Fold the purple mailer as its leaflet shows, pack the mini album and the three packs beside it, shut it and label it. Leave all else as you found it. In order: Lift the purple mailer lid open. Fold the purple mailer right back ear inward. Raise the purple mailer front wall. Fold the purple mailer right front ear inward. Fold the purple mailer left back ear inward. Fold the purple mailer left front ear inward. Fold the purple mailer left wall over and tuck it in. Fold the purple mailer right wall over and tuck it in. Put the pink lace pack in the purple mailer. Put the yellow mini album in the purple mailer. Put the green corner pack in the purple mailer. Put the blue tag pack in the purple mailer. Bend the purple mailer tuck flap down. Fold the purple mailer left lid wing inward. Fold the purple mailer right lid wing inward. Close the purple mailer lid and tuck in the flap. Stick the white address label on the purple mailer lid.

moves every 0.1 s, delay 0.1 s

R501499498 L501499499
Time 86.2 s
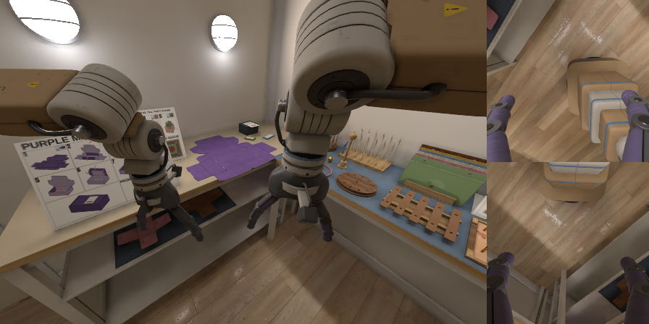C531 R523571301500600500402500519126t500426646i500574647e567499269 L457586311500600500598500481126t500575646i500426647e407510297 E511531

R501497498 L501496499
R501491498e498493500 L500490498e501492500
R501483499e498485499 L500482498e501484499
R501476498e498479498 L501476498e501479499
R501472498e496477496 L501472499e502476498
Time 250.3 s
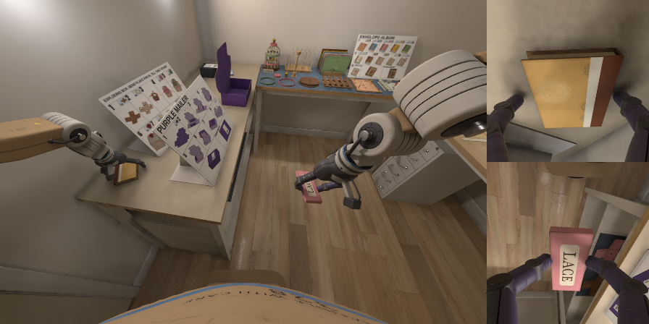C549 R548597309486597521401486499039t500473646i500529646e607510287 L377637356486594531408500461105t500560646i500439647e385544286 E500549

Li500511500
Lt500493500i500511500
Lt500508500i500512500
Li500512500
Lt500501500i500504500
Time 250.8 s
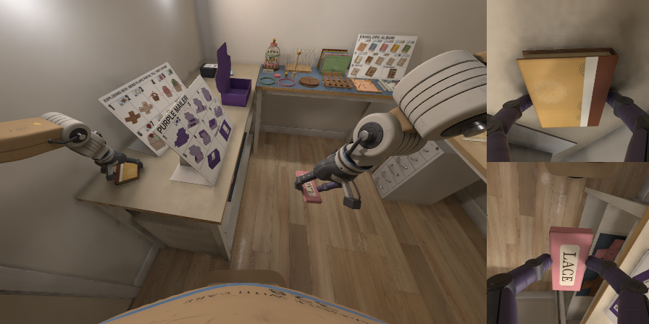C549 R548597309486597521401486499039t500473646i500529646e607510287 L377637356487594531408500461089t500560647i500455647e385544285 E500549

Lt500486500i500512499
Lt500478499i500522497
Lt500480499i500524497
Lt500482499i500526496
hold
hold
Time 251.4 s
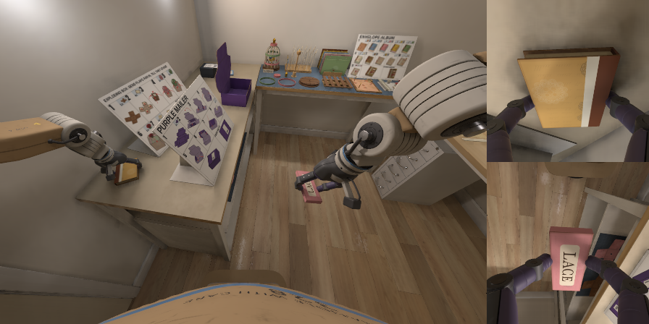C549 R548597309486597521401486499039t500473646i500529646e607510287 L377637356487594531408500461077t500551646i500457646e385544285 E500549

Li500525496
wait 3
L501485497
L503472495500501500500
L510465491
L518465486500502499500
L533468478499505499500e489479488
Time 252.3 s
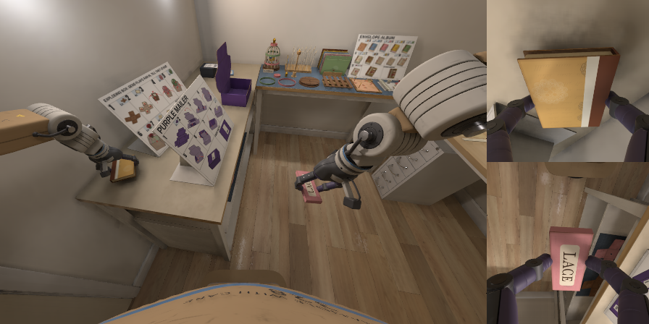C549 R548597309486597521401486499039t500473646i500529646e607510287 L380625353487594532407500462077t500551646i500457646e380537281 E500549

L545473469498507498500e491481489
L551476466498508498500e493484490
L552476465498508498500e497486494
L552476465498508497500
L554475465497509497500
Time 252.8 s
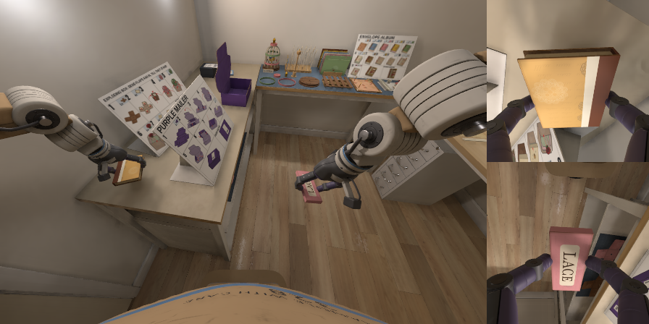C549 R548597309486597520401486499039t500473646i500529646e607510287 L405612336495595532403503475077t500551646i500457646e376528276 E500549

L554476465497509498500
L554476465498509498500e515480511
L552477465498508497500e519473511
L553476464497508497500e524472513
L554476464497508497500e530468513
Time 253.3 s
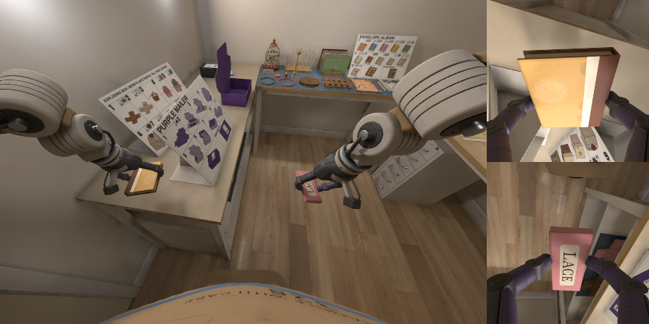C549 R548597309486597521401486499039t500473646i500529646e607510287 L431601319502596529401506489077t500551646i500457646e383517280 E500549

L552477465497508498500e533467512
L543481470498507498500e530474509
L534485476498506498500e524482507
L519491486
L507496494
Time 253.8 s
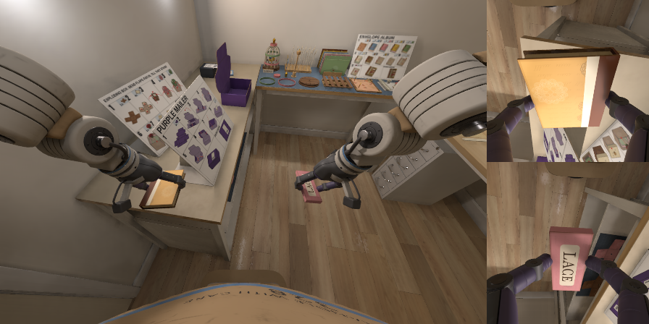C549 R548597309486597521401486499039t500473646i500529646e607510287 L450593307508596527400508500077t500551646i500457646e396505285 E500549

hold
hold
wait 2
L500499498
hold
hold
